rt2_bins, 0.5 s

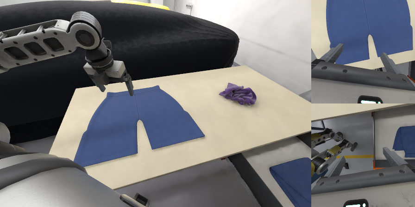R 317 -359 403, 3 20 -98, 70 -71 -12, 110. L 363 301 452, 19 4 -98, 20 -98 0, 110. Base. Head 23 46. Camera 114 31 720, 64 27 -72, 39 -92 0

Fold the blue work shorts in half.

0 147 153 104 168 140 91 0 128 128 128 128 128 128 0 128 128 128 128 128
